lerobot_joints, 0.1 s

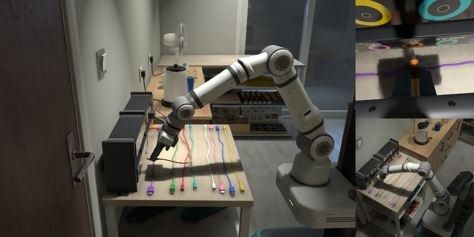R joints -10 26 95 -12 31 21, 709 86 59, 50 -3 -87, -4 -100 0, 11. Torso joints 275. Base. Camera 637 1154 624, -2 -93 -36, -100 2 -1
{"j1.pos": -9.6, "j2.pos": 25.8, "j3.pos": 94.7, "j4.pos": -12.2, "j5.pos": 30.8, "j6.pos": 20.8, "grip.pos": 10, "t1.pos": 274.6, "forward.pos": 0.0, "left.pos": 0.0, "turn_left.pos": 0.0}

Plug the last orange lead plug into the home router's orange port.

{"j1.pos": -9.6, "j2.pos": 26.0, "j3.pos": 94.5, "j4.pos": -12.1, "j5.pos": 30.9, "j6.pos": 20.7, "grip.pos": 0, "t1.pos": 274.6, "forward.pos": 0.0, "left.pos": 0.0, "turn_left.pos": 0.0}
